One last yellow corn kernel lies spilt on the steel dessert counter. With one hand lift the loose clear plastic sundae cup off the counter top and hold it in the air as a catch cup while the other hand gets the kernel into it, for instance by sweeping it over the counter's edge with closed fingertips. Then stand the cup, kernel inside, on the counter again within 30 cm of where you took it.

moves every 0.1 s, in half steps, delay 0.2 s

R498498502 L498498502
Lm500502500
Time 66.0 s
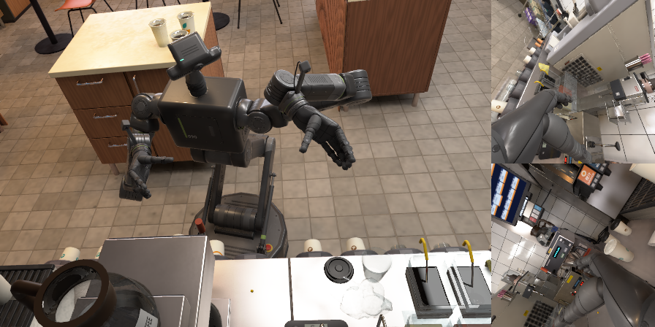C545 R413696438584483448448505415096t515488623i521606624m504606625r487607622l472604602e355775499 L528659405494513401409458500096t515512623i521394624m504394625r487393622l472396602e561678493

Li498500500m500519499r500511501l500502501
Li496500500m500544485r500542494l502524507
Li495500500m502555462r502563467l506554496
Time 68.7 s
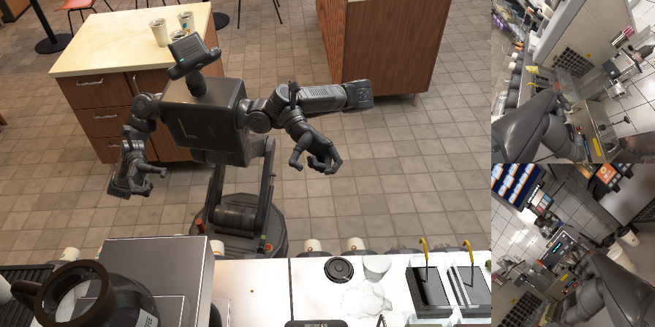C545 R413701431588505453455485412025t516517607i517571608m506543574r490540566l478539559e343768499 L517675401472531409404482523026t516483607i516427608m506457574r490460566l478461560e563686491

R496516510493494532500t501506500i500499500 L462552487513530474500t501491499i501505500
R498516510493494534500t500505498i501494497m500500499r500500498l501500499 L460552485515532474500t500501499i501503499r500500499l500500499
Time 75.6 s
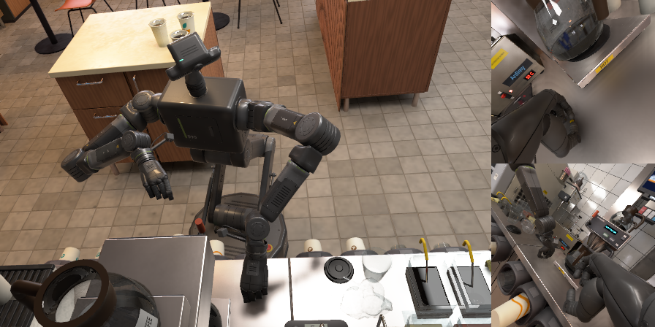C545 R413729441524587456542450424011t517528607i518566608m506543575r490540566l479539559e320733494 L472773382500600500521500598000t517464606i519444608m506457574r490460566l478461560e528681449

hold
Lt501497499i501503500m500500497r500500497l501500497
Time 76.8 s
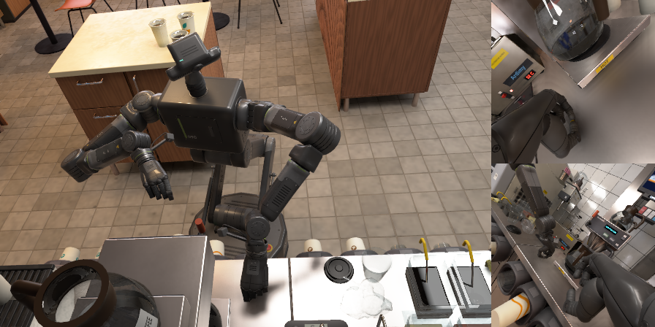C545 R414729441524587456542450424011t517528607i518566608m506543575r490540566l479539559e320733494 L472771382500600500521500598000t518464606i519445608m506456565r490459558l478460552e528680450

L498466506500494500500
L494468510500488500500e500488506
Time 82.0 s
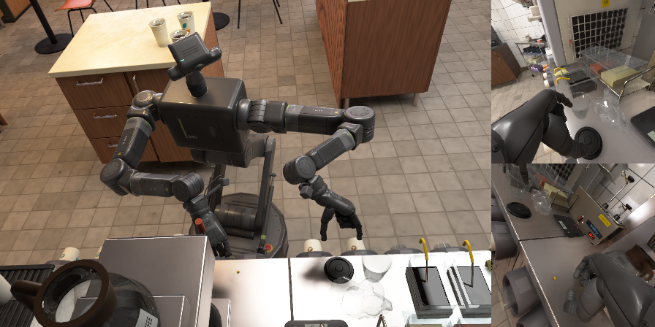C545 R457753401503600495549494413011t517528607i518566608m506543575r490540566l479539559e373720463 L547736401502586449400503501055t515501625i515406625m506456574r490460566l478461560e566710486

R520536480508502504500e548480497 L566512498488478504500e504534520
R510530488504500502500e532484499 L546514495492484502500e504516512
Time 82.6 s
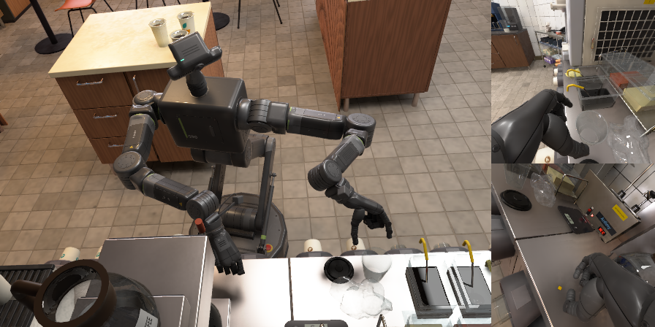C545 R461760397500600500549500413011t517528607i518566608m506543575r490540566l479539559e382714463 L560739400508582444401500486055t515501625i515406625m506456574r490460566l478461560e567718490

hold
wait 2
L496496502
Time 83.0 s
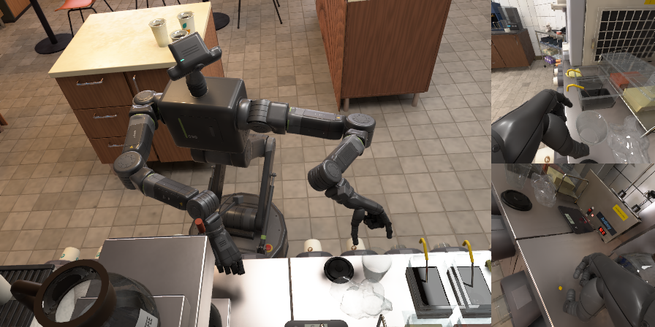C545 R461760397500600500549500413011t517528607i518566608m506543575r490540566l479539559e382714463 L560739400508582443401500486055t515501625i515406625m506456574r490460566l478461560e567719490

hold
hold
L498496504
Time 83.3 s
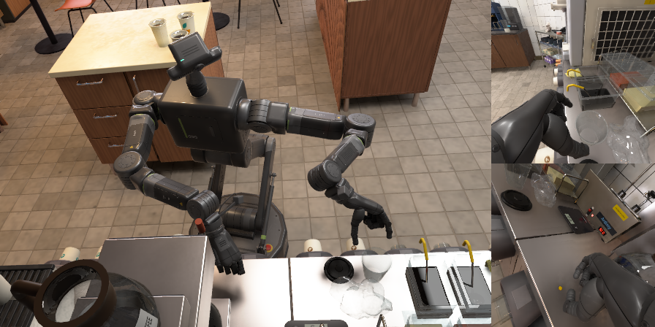C545 R461760397500600500549500413011t517528607i518566608m506543575r490540566l479539559e382714463 L560738400508582443401500486055t515501625i515406625m506456574r490460566l478461560e567718490

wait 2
Li500499500m500500501
Lt500503500i502496500m499499512r500501505l501500501
Lt500507500i504492500m498491532r499499525l501502514
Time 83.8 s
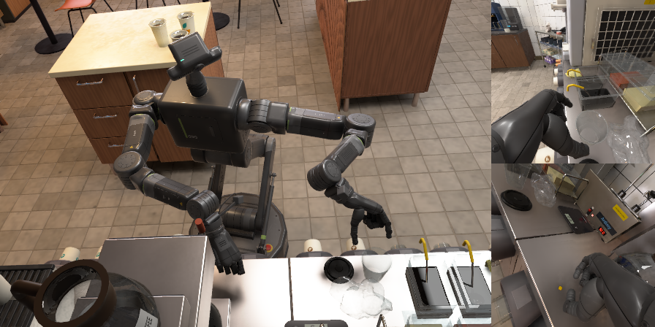C545 R461760397500600500549500413011t517528607i518566608m506543575r490540566l479539559e382714463 L560738400508582444401500486055t515501625i515406625m506456574r490460566l478461560e567718490

Lt500510499i505491499m498463547r497473550l499490538
Lt500508498i504493499m498441537r498440549l494458546
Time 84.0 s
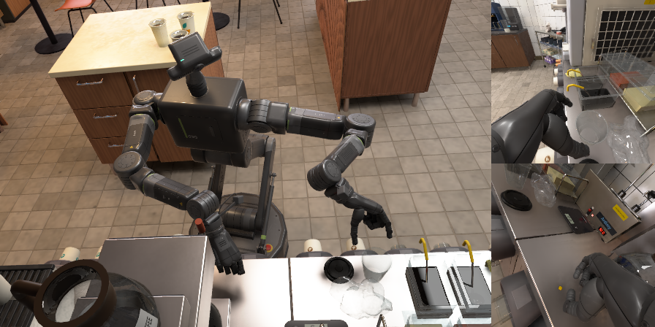C545 R461760397500600500549500413011t517528607i518566608m506543575r490540566l479539559e382714463 L560738400508582444401500486061t515504625i517401625m506456589r490462574l479463563e567718490

Lm500448517r499441528l492436527
Lr500465507
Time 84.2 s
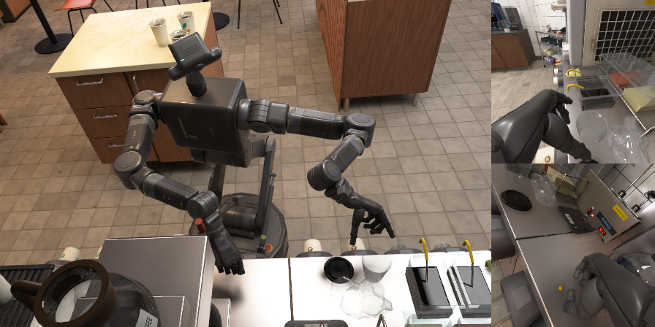C545 R461760397500600500549500413011t517528607i518566608m506543575r490540566l479539559e382714463 L560738400508582443401500486092t515511623i520395625m503411626r487421623l475438607e567718490

Lm500490499r500484498l500476495
Lm500497500r500491498l501493497
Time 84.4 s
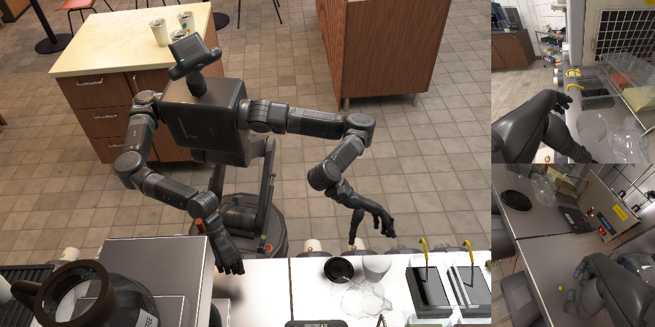C545 R461760397500600500549500413011t517528607i518566608m506543575r490540566l479539559e382714463 L560738400508582443401500486096t515512623i521394624m504397625r488402623l472405607e567718490

Lr500494498l500495497
hold
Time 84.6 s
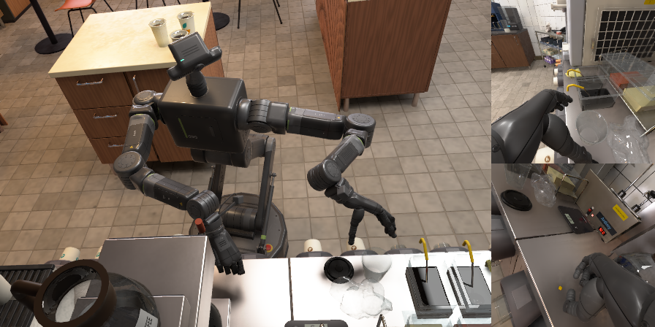C545 R461760397500600500549500413011t517528607i518566608m506543575r490540566l479539559e382714463 L560738400508582444401500486096t515512623i521394624m504394625r488394622l473399604e567718490

hold
hold
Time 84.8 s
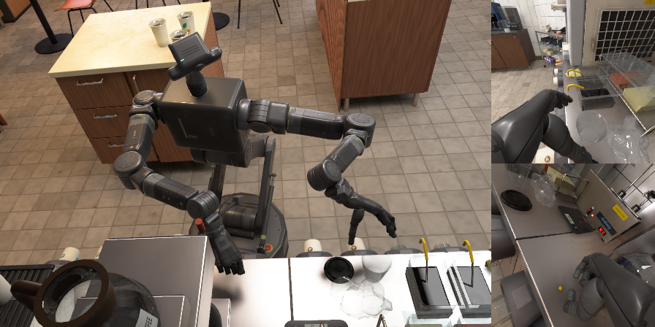C545 R461760397500600500549500413011t517528607i518566608m506543575r490540566l479539559e382714463 L560738400508582444401500486096t515512623i521394624m504394625r488393621l473398604e567718490

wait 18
R498504502 L500508492t500494502i500506502m500505500r500506500l499502501
R500510502 L500520482
R500520502 L501534470i500505501m500505500r500505500
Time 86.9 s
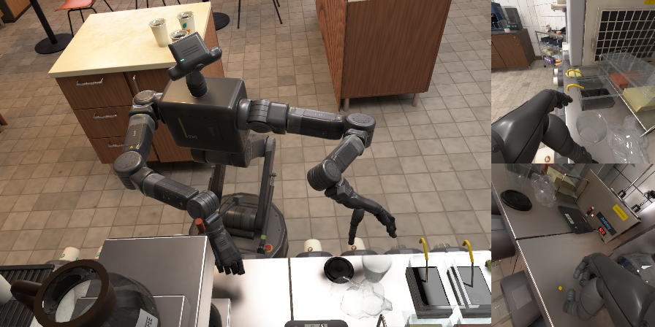C545 R461760397500600500549500413011t517528607i518566608m506543575r490540566l479539559e382714463 L560739399508582443401500486096t515511623i521395624m504395625r488395621l473399604e567718490

R502522502 L503542466t500496501i500501500m500499500l500498499
R500524504 L503546464t500492501i500502500m500499500
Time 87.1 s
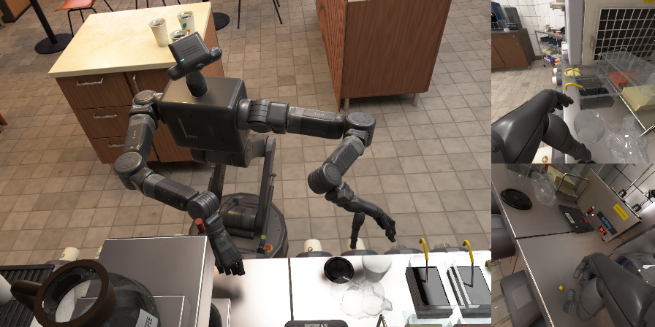C545 R461762397500600500549500413011t517528607i518566608m506543575r490540566l479539559e383715463 L560743396508582444401500487092t515507625i521401626m504399625r488399621l472403606e567716489

R500520504 L503546466t500499500i500499500m500501500
R500516504 L503538474t500497501i500502501m500503500
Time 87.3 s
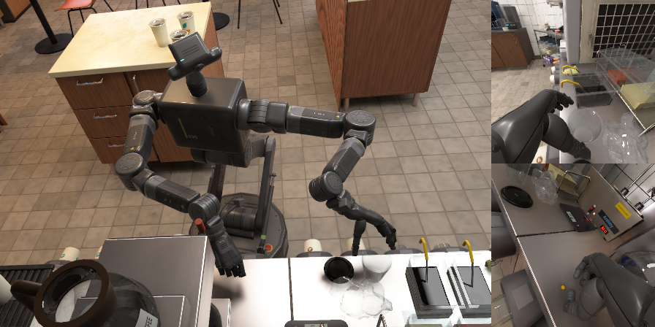C545 R461765397500600500549500413011t517528607i518566608m506543575r490540566l479539559e383717463 L561748392508582444401500486087t515502625i521401626m504397625r488399621l473402606e566712487

R500512502 L502526482t500505499i500499500
L500512492i500499499
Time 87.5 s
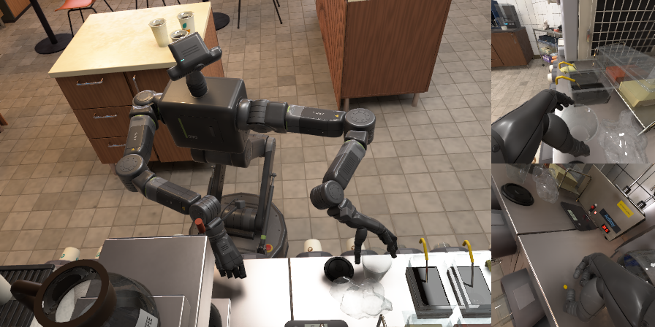C545 R461766397500600500549500413011t517528607i518566608m506543575r490540566l479539559e383718463 L561751390508582444401500486088t515503625i521400626m504399625r488399621l473402605e565709484

Li500500499
hold
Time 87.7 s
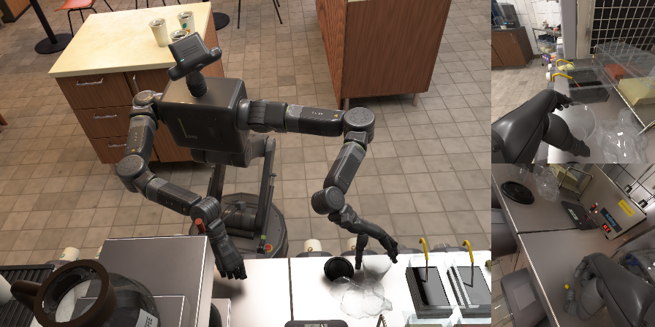C545 R461767397500600500549500413011t517528607i518566608m506543575r490540566l479539559e383718463 L561753388508582444401500486089t515505625i521402626m504400625r488399621l473401605e565707483

Lt500496501i500496499m500501500
Lt500492501i500496499m500502500r500504500l500502501
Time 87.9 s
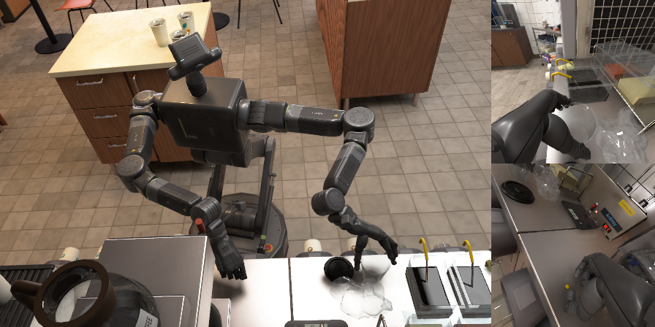C545 R461767397500600500549500413011t517528607i518566608m506543575r490540566l479539559e383718463 L561753388508582443401500486089t515506624i520404627m504400625r488399621l473401605e565707483

Lr499500500l500499499
Lr500499500
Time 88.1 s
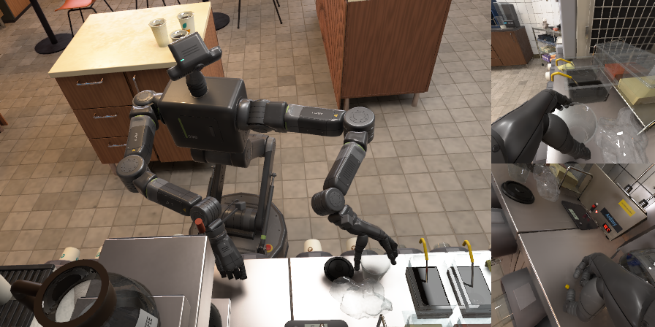C545 R461767397500600500549500413011t517528607i518566608m506543575r490540566l479539559e383718463 L561753388508582444401500486087t515503625i521401626m504401625r488400621l473402606e565707483

Lt500507499i501497499m500498500
Lm500498500
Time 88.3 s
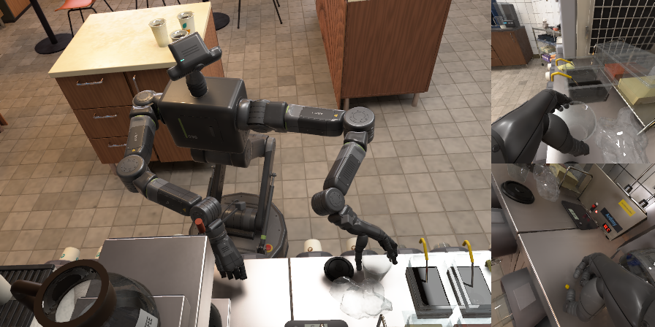C545 R461767397500600500549500413011t517528607i518566608m506543575r490540566l479539559e383718463 L561753388508582444401500486083t515499626i521400626m504402625r487400621l473403606e565707483

Lt500506499
Li500501500
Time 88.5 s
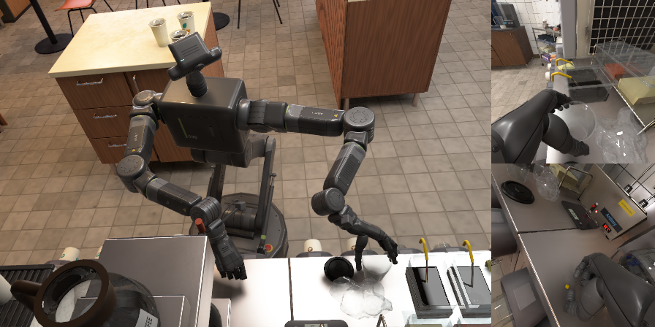C545 R461767397500600500549500413011t517528607i518566608m506543575r490540566l479539559e383718463 L561753388508582444401500486091t515506625i521398625m504400625r488400621l473404606e565707483

hold
Lr500501500l499499500
R498498502 Lt500495500i500505500m500505500r500505500l499505502
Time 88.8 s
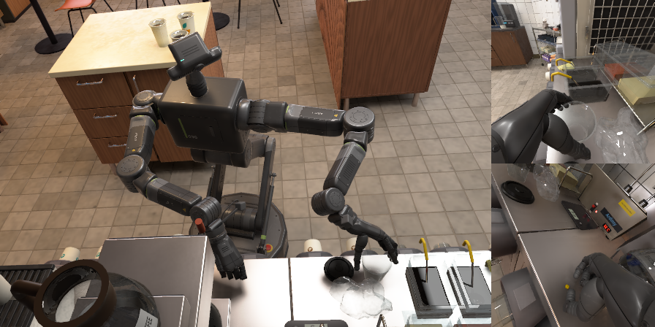C545 R461767397500600500549500413011t517528607i518566608m506543575r490540566l479539559e383718463 L561753388508582444401500486091t515506624i521399625m504400625r488400621l473404606e565707483

R498502502
R498506502 Li500504500m500505500r500505500l500503501
R498508502 Lt500496500i500504500m500505500r500505500l500504501
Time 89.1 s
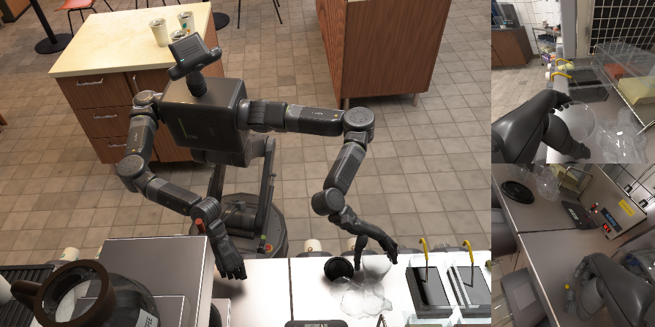C545 R461767397500600500549500413011t517528607i518566608m506543575r490540566l479539559e383719463 L561753388508582444401500486083t515502625i521403626m504404625r488404621l472408608e565707483

R500508502 Lt500496500i500504500m500505500r500505500l500508501
R500508502 L500496502t500496500i500504500m500505500r500505500l500508501
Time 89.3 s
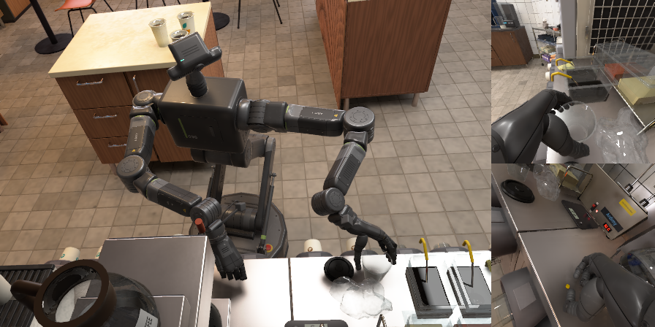C545 R461769397500600500549500413011t517528607i518566608m506543575r490540566l479539559e383719463 L561753388508582444401500486078t515500625i521406626m504407625r488407621l472410609e565707483

R498510502 Lt500496500i500504500m500505500r500505500l500506500
R498510502 Lt500496500i500504500m500505500r500505500l500505500
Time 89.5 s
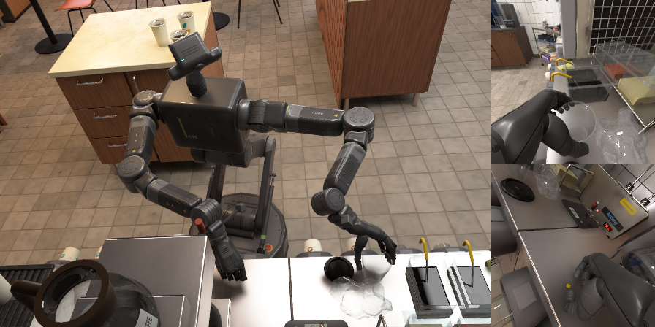C545 R461770397500600500549500413011t517528607i518566608m506543575r490540566l479539559e383720463 L561753388508582444401500486074t515498625i521408626m504410625r488409621l472416609e565707483

R498510502 Lt500496500i500504500m500505500r500505500l500505500
R498510504 Lt500501500i500499500m500505500r500505500l500505500
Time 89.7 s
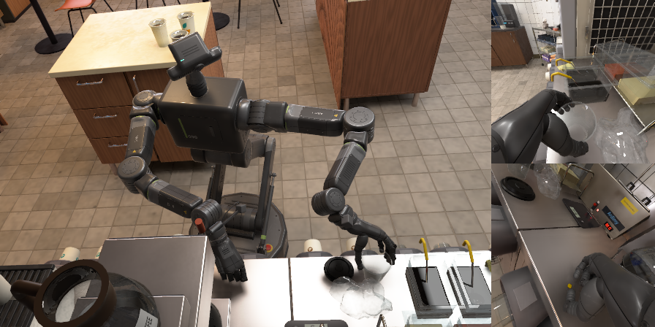C545 R461771397500600500549500413011t517528607i518566608m506543575r490540566l479539559e383720463 L562753388508582444401500487069t515496625i521410626m504413625r488413621l472419609e565707483

R498508504 Lt500498500i500501500m500501500r500503500l500495500
R498506504 Lt500493500i500503500
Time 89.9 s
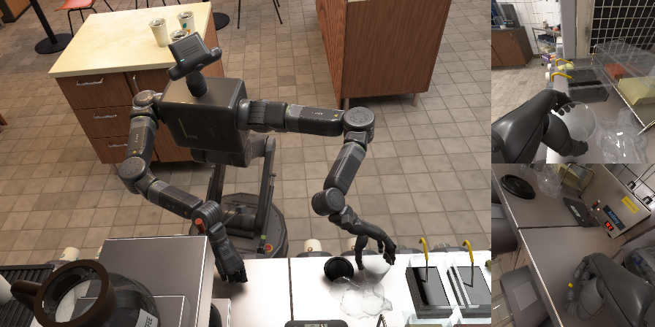C545 R461772397500600500549500413011t517528607i518566608m506543575r490540566l479539559e383721463 L561753388508582444401500486068t515496624i521410625m504414625r488416621l472422609e565707483

R498504502 Lt500491500
R498506502 Lt500492500i500504500m500502499r500501500l500499500
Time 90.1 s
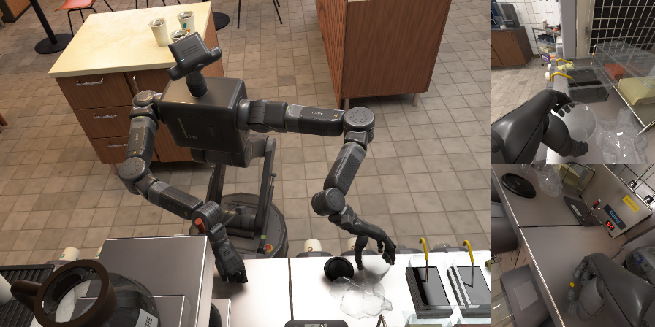C545 R461772397500600500549500413011t517528607i518566607m506543575r490540566l479539559e383722463 L561753388508582443401500486068t515495624i521411625m504414626r488417621l472417609e565707483

L500498502i500505500m500504499r500502500l500501500
R498506502 Li500506500
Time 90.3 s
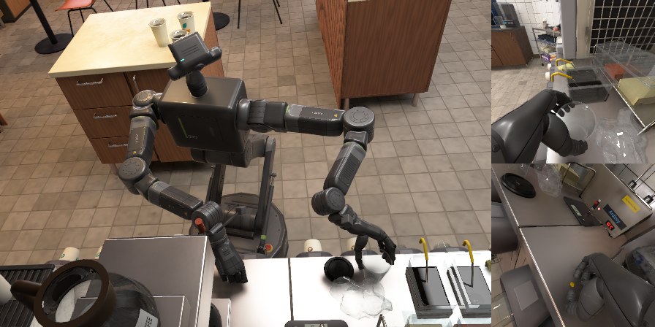C545 R461773397500600500549500413011t517528606i518566607m506543575r490540566l479539559e383722463 L561753389508582443401500486066t515493624i521411625m504413625r488417621l472416609e565707483

Lt500493500m500504500
Ri499500501
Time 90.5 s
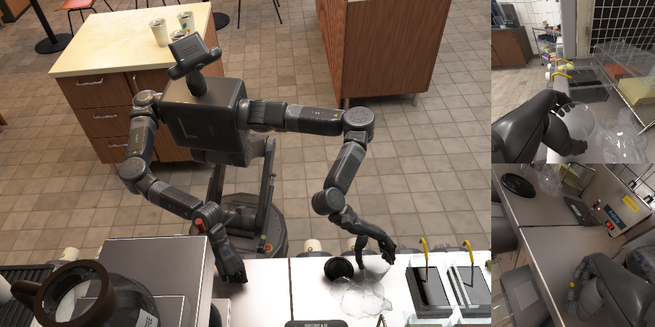C545 R461773397500600500549500413011t517528606i518566607m506543575r490540566l479539559e384722463 L562753389508582443401500486065t515493624i521411625m504414625r488419621l472417609e565707483

hold
Rt500503500i500498501 L498494502
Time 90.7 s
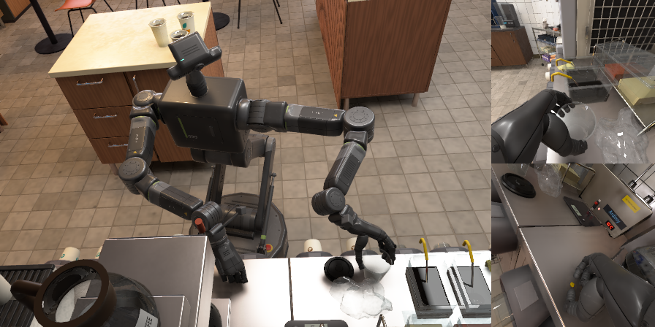C545 R461773397500600500549500413011t517528606i518566607m506543575r490540566l479539559e384722463 L562753389508582443401500486065t515493624i521412625m504414625r488419621l472417609e565707483

R498504502t500505500i500496501 L498480502
R498502504 L496466504500502500500
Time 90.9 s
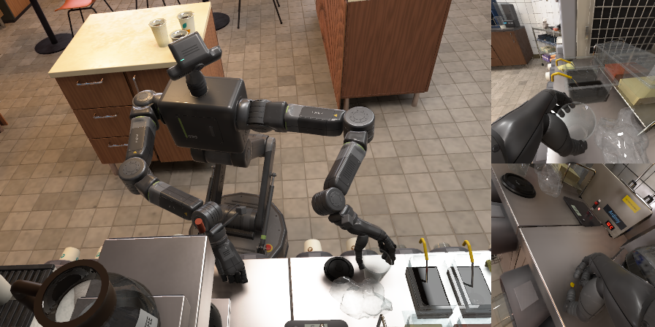C545 R461773397500600500549500413011t517528606i518565607m506543575r490540566l479539559e384722463 L562753389508582444401500486065t515493624i521412625m504415625r488419621l472417609e565707483

R498502504i500496501 L492452506500508500500
Ri500496501 L486448512500516500500
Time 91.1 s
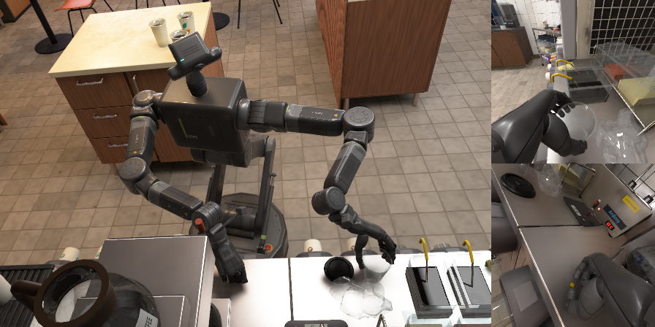C545 R461773397500600500549500413006t517532606i518563607m506543575r490540566l479539559e384722463 L562750389508582443401500487065t515493624i521412625m504415625r488419621l472417609e565708484

Rt500501500i500496500 L472454519500526500500
Rt500502500i500496500 L459466525500532500500
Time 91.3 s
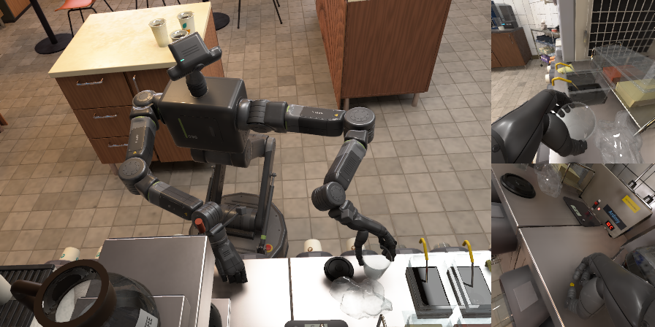C545 R461773397500600500549500413004t517533606i518561607m506543575r490540566l479539559e384722463 L560746389505582443400500491065t515493624i521412625m504415625r488419621l472417609e566710485

Rt500503500i500496500 L445480525498538500500
Ri500496501 L436490521498540500500
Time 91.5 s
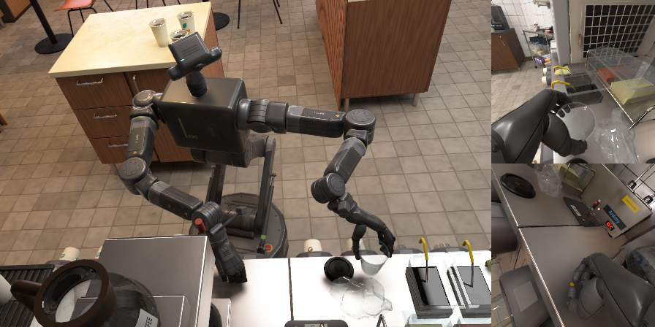C545 R461773397500600500549500413002t517534606i518559607m506543575r490540566l479539559e384722463 L557743391499582443400500501065t515493624i521412625m504415625r488419621l472417609e567715488

Rt500503500i500496501 L430496516498542500500
Ri500498501 L428498510500540500500
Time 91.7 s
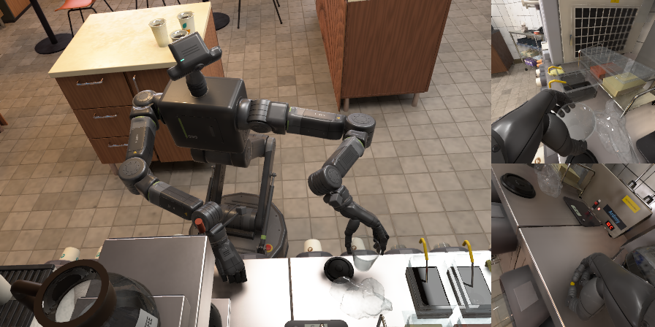C545 R461773397500600500549500413000t517536606i519557607m506543575r490540566l479539559e384722463 L551742393492582443401500514065t515493624i521412625m504415625r488419621l472417609e567721491

Rt500500499i500499499m500500499 L426498506500540500500
Rt501502498i501498498m500500497r500500497l500501498 L426498504500540500500
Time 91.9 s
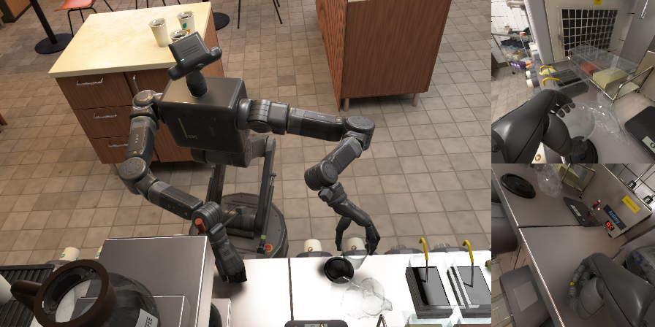C545 R461772397500600500549499413000t517536607i519556608m506543575r490540566l479539559e384722463 L544742394484582445404500527065t515493624i521412625m504415625r488419621l472417609e567724492

Rl501500497 L426498504500542500500
Rt501503499i501497500m500500497r500500497l501500497 L428496504500542500500
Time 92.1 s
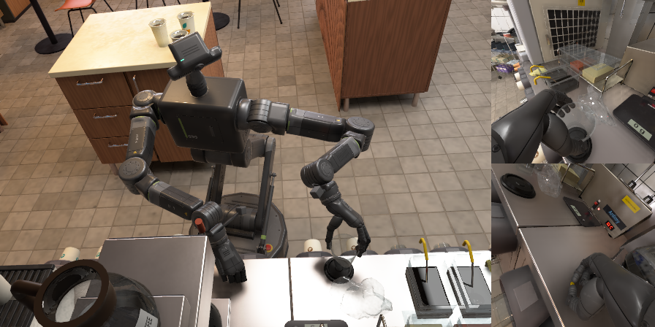C545 R461773397500600500549500413000t517536606i519556607m506543573r490540565l479539559e384722463 L537742395477582447408500540065t515493624i521412625m504415625r488419621l472417609e567724493

Ri500497500m500500497r500500497l500500498 L428496502500542500500
Rm500500497r500500497l500500498 L428498502500540500500
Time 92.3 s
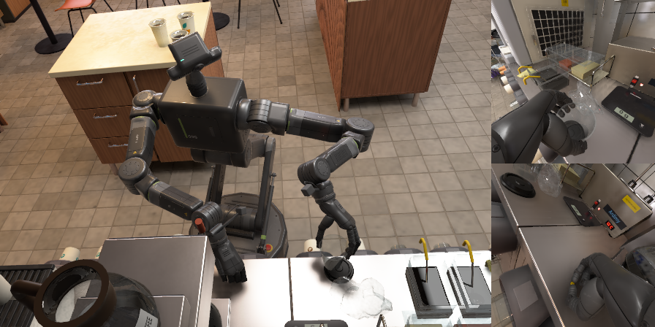C545 R461773397500600500549500413000t518536605i519556606m506543571r490540563l479539557e384722463 L530742395471582451414500552065t515493624i521412625m504415625r488419621l472417609e567725493

Rm500500497r500500497l500500498 L428498502500540500500
L426496502500540500500t501493500
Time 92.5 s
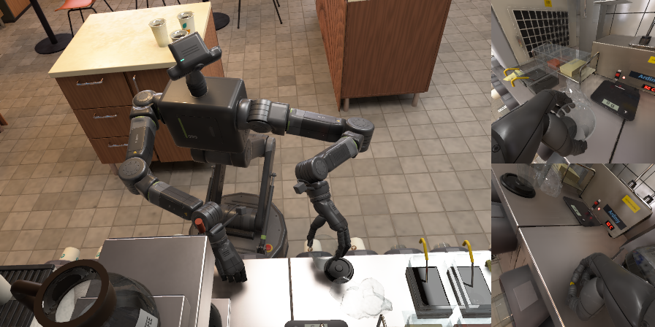C545 R461773397500600500549500413000t518536606i519556607m506543569r490540561l479539555e384722463 L523742395464582456422500563065t515493624i521412625m504415625r488419621l472417609e567724492

Rm500500497r500501498l500501498 L426496500500542502500
L432496500500538502500
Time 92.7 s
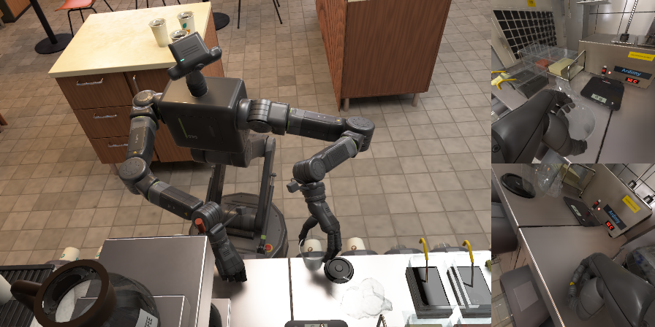C545 R461773397500600500549500413000t518536606i519555607m506543568r490540560l479539554e384722463 L516742395459582461431500572064t515493624i521412625m504415625r488419621l472417609e567722491

L440496499498534502500
Rm500501498r500501499l500501499 L448496501498528500500
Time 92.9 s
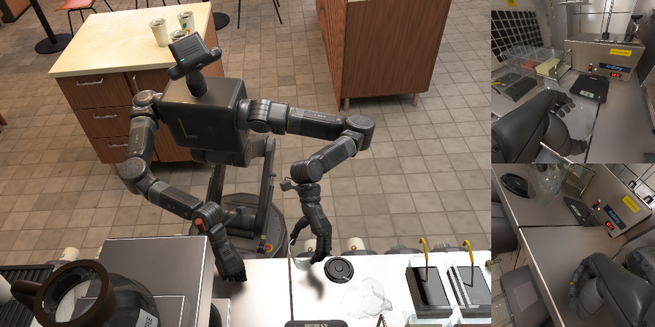C545 R461773397500600500549500413000t518536606i519555607m506543566r490541559l478540553e384722463 L509742395454582467441500581064t515493624i521412625m504415625r488419621l472417609e567720490

L458498501498524500500
L468498503500518500500
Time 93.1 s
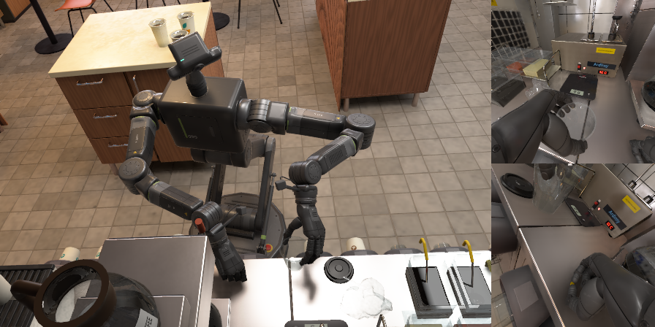C545 R461773397500600500549500413000t518536606i519555607m506544565r490541558l478541552e384722463 L503742395450582472451500587064t515493624i521412625m504415625r488419621l472417609e567717489

hold
hold
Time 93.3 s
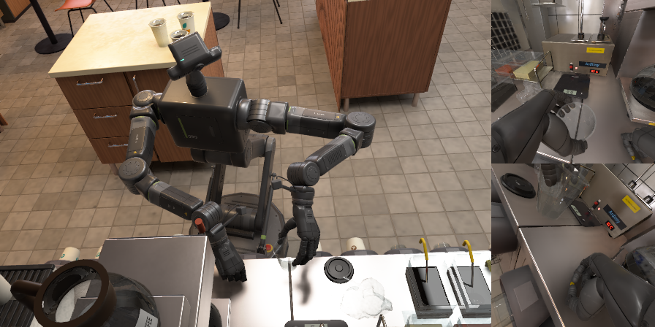C545 R461773397500600500549500413000t518536606i519555607m506544564r490541558l478541552e384722463 L500742395449582474455500589064t515493624i521412625m504415625r488419621l472417609e567715488

hold
R498498504
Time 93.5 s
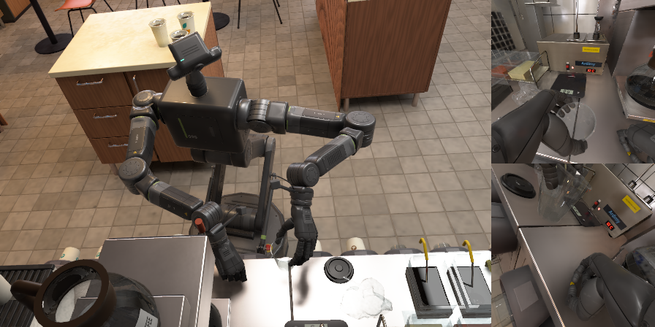C545 R461773397500600500549500413000t518536606i519555607m506544564r490541558l478541552e384722463 L500742396448582475456500590064t515493624i521412625m504415625r488419621l472417609e567715488

R498494504
R498488504
R498480502 L498496502
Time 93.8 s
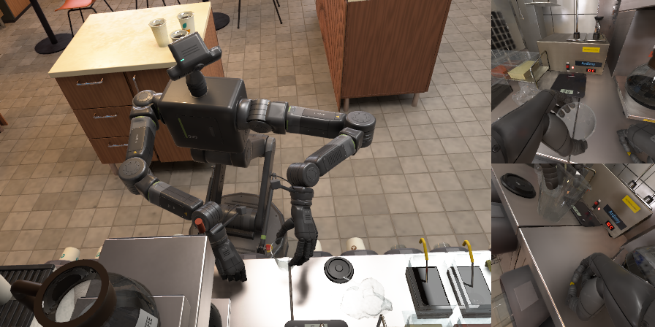C545 R461772397500600500549500413000t518536606i519555607m506544564r490541558l478541552e384722463 L500742396448582475456500590064t515493624i521412625m504415625r488419621l472417609e567715488

R498472502
R498466502
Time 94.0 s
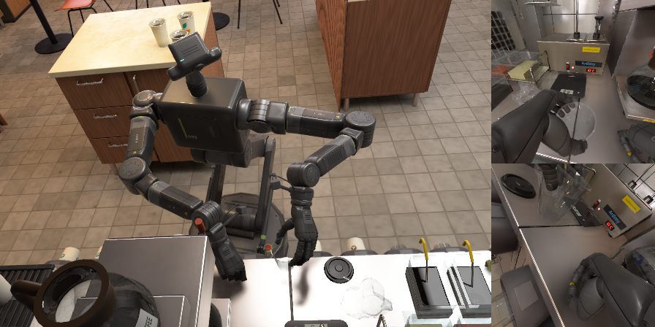C545 R461771397500600500549500413000t518536606i519555608m506544564r490541558l478541552e383721463 L500742395448582475456500590064t515493624i521412625m504415625r488419621l472417609e567715488

R498456504498498498500 L498498502
R498444504494496496500
